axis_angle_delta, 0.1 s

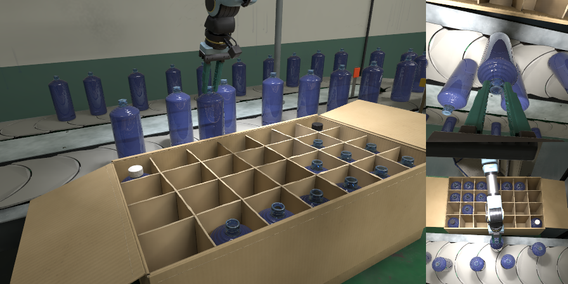R 790 -649 221, 29 -24 -93, 64 77 0, 25. Camera 471 110 390, 36 -85 -39, -93 -37 -5

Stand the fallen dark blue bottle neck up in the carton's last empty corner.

position: -0.3 0.3 3.9; rotation: 0.12 0.07 0.99 0.3; gripper: 2.0
